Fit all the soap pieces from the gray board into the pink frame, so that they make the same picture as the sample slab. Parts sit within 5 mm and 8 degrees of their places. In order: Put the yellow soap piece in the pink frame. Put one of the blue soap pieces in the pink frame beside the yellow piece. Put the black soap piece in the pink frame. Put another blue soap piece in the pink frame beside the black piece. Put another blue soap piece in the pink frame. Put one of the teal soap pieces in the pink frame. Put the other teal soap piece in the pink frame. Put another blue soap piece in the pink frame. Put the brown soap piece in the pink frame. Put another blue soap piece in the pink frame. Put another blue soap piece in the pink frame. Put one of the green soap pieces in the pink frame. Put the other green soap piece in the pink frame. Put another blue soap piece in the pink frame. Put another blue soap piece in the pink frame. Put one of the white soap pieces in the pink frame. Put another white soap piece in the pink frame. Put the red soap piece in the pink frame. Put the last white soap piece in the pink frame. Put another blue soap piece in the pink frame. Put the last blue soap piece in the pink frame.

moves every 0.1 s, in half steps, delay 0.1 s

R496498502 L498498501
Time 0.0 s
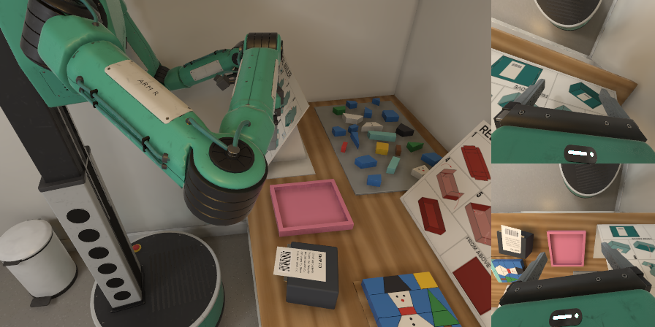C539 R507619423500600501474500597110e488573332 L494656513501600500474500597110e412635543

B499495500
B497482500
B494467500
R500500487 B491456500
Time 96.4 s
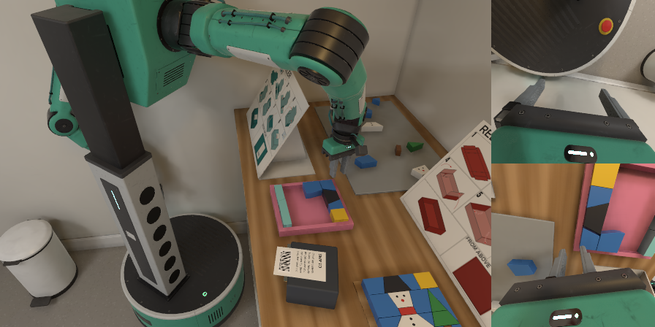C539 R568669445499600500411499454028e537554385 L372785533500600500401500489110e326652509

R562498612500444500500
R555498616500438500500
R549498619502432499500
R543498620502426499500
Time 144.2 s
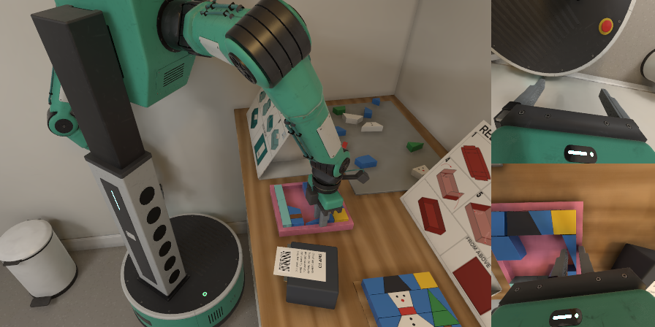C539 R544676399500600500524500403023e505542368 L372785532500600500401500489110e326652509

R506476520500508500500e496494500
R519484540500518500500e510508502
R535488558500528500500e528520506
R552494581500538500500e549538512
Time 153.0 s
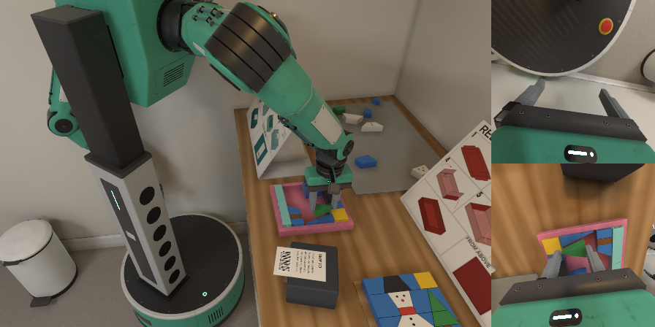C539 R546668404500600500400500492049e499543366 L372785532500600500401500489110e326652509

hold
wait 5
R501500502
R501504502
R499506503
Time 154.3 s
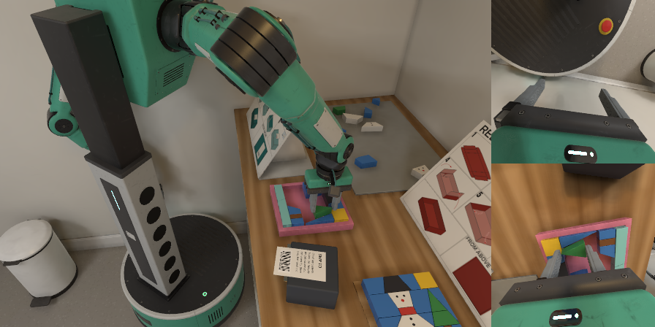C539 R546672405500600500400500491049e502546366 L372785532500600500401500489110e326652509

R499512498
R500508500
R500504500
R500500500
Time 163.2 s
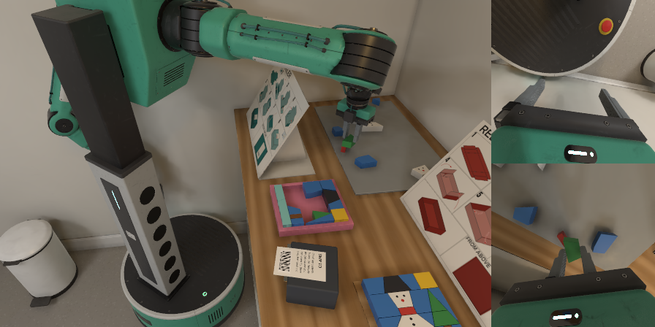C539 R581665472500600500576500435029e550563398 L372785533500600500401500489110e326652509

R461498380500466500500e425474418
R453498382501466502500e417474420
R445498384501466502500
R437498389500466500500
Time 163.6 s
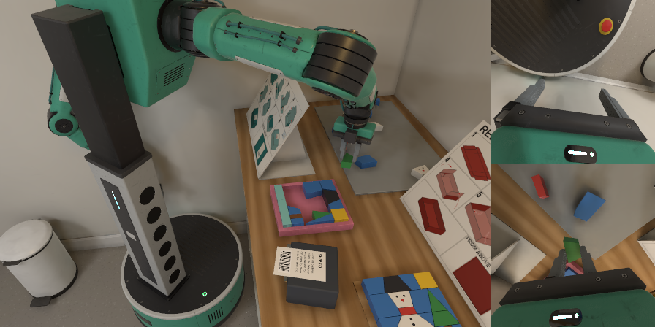C539 R571666446500600501590500456029e532557381 L372785532500600500401500489110e325653509

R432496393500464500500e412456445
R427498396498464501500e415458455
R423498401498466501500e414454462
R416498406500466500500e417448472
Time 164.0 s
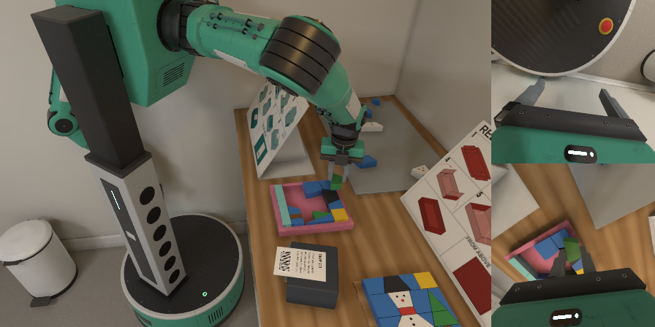C539 R556666424500600500598500482029e513547371 L372785533500600500401500489110e326652509

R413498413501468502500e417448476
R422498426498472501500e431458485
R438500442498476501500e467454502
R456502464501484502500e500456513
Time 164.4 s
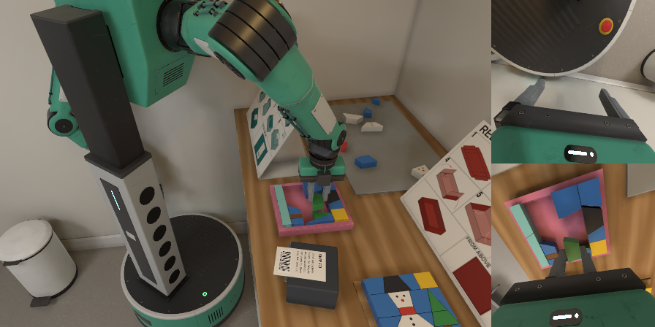C539 R541666408500600500600500501029e501539368 L372785532500600500401500489110e326652509

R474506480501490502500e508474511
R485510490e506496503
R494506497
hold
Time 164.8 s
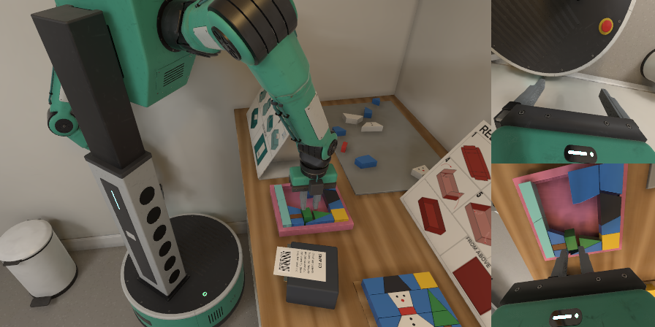C539 R536668404500600501600500508022e501534369 L372785532500600500401500489110e326652509

hold
R495496507499496498511
R494496510501494497500
R494506510
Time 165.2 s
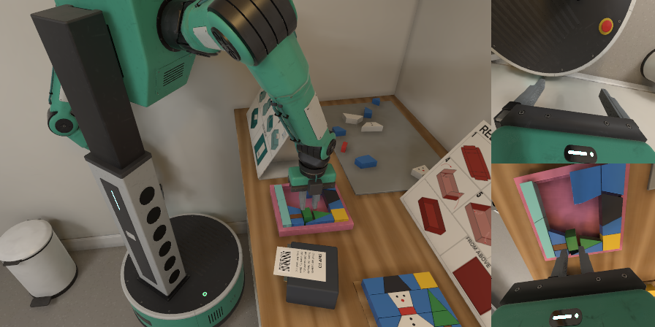C539 R535667405500600500600500510031e500534369 L372785532500600500401500489110e326652509

R497516506500496500500
R500518504
R499514503
hold
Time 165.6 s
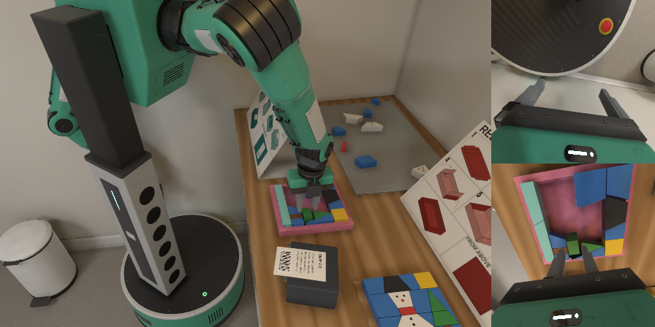C539 R535671405500600501599499512033e502536369 L372785532500600500401500489110e326652509

R498500501
hold
hold
hold
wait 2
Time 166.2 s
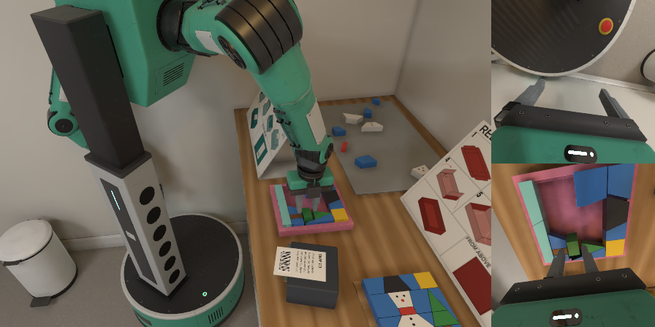C539 R535671405501600501599499512033e503537369 L372785532500600500401500489110e326652509

R498498505
hold
hold
hold
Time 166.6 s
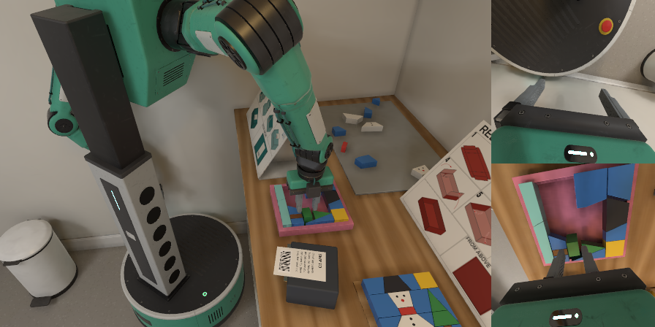C539 R535671406501600501599499512033e503537369 L372785532500600500401500489110e326652509

R498506501
R498512501
R501514502498502501500
R501514502
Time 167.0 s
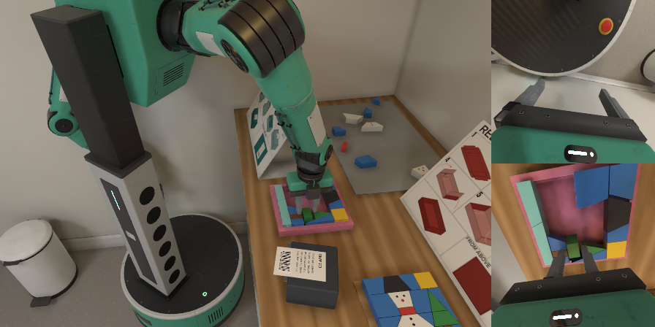C539 R535674406500600500599500511033e504539369 L372785532500600500401500489110e326652509

hold
hold
R496498502
hold
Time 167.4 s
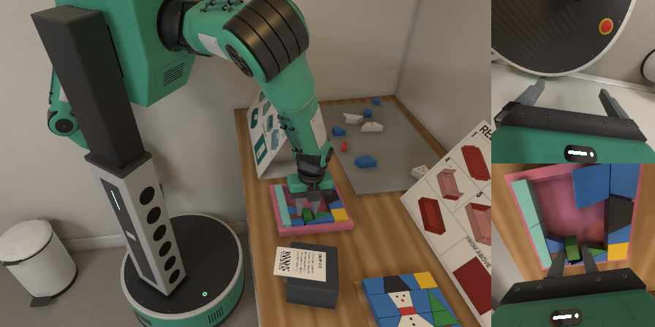C539 R535675406500600500599500511033e505540369 L372785532500600500401500489110e326652509

hold
hold
R500498500500500500484
R498498501
hold
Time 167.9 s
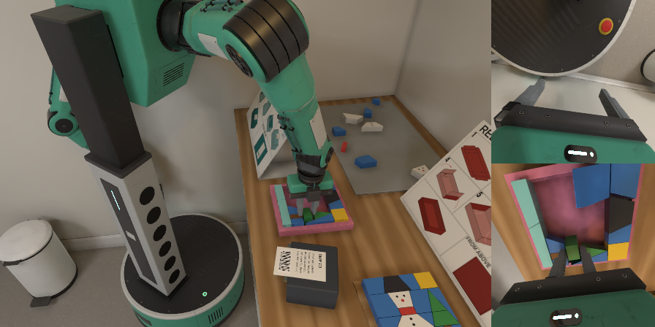C539 R535675406500600500599500511024e505540369 L372785532500600500401500489110e326652509

hold
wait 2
R499492503
R499482503
R498472501
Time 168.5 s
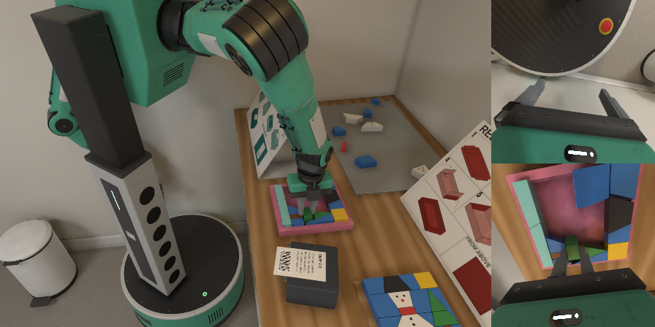C539 R535673406500600500599500511023e504539369 L372785532500600500401500489110e326652509

R501466502e486478503
R509462509496496505500e502476508
R525464516492492511500e530480518
R545476530486486521500e573500531
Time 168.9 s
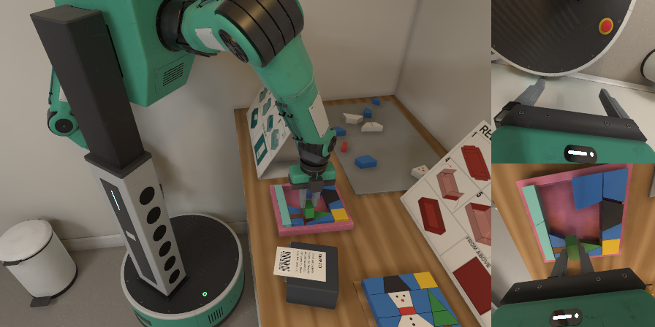C539 R538666407496600497599504514023e505533371 L372785532500600500401500489110e326652509

R563490541480482531500e606526541
R571498548479480534500e613546547
R572498550480480535500e606556550
R570494547482480534500e597560555
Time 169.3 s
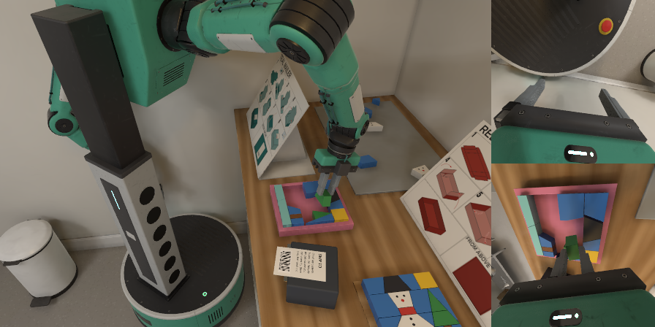C539 R552665417474595481592530525023e528542381 L373785533500600500401500489110e326652509

R568492548483480536500e595566563
R568492548483482536500e588570569
R571492548484482538500
R572492546487482539500
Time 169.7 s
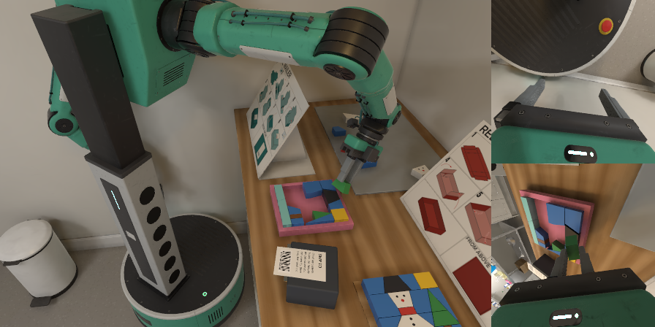C539 R568663427453581465575558532023e547556395 L372785533500600500401500489110e326652509

R571492548487484539500
R571492548487484539500
R566494544488486538500
R546512532492490527500
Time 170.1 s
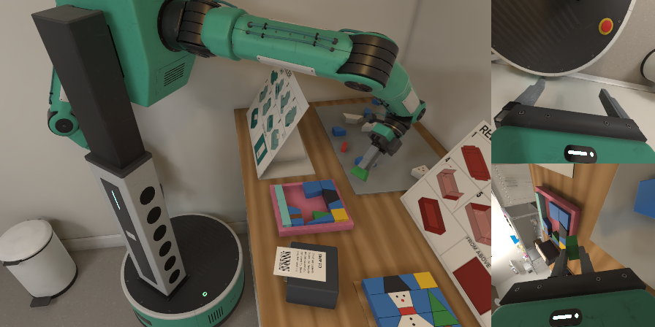C539 R584662437436561453551579533023e560573416 L372785533500600500401500489110e326652509

R525534516497494515500
R508540502
R499534498
R496524497499500498500
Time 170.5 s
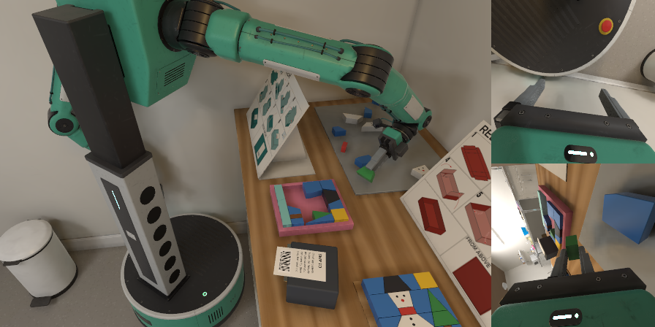C539 R587670440433555451544583533023e563581426 L372785533500600500401500489110e326652509

R499516498
R498508501
R497502499
hold
